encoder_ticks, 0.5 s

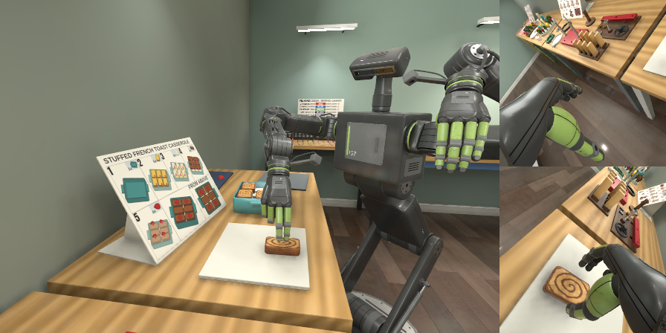R joints 99 4 -109 69 97 -41 15, 557 118 931, -1 0 -100, 61 79 -1, 66, tips 15 6 124, 24 87 125, 7 88 125, -10 41 66, -21 39 59. L joints 108 82 -64 128 83 -109 63, 352 370 1140, 1 0 -100, -91 -42 -1, 96, tips 15 12 123, 21 -106 124, 4 -106 125, -13 -107 122, -28 -104 102. Torso joints 386. Base. Camera 954 623 1247, -49 -84 -23, -86 51 0
3179,2088,812,2834,3149,1583,2218,66,15,6,124,24,87,125,7,88,125,-10,41,66,-21,39,59,3281,2982,1322,3503,2996,807,2768,96,15,12,123,21,-106,124,4,-106,125,-13,-107,122,-28,-104,102,386,0,0,2048

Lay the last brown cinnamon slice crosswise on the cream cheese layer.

3138,2081,781,2838,3086,1630,2264,66,15,6,124,24,87,125,7,88,125,-10,41,65,-21,39,59,3281,2982,1322,3503,2996,808,2767,96,15,12,123,21,-106,124,4,-106,125,-13,-107,122,-28,-104,102,386,0,0,2048
